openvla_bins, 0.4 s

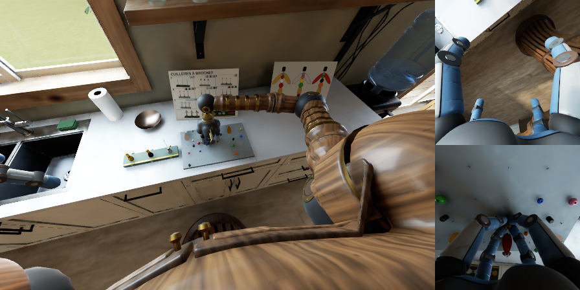R -47 -28 873, 0 54 84, -85 -45 29, 12, tips 0 -15 180, 16 0 180, 0 17 180, -16 0 180. L -412 109 244, 0 54 84, 90 -37 24, 195, tips 0 110 179, 110 0 179, 0 -110 179, -110 0 179. Base. Camera 750, 0 -54 -84

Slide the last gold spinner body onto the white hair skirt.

128 128 128 128 128 128 0 128 138 122 113 128 118 128 114 118 143 128 118 128 128 128 128 128 128 255 128 128 128 128 128 128 128 128 128 128 128 128 128 128 128
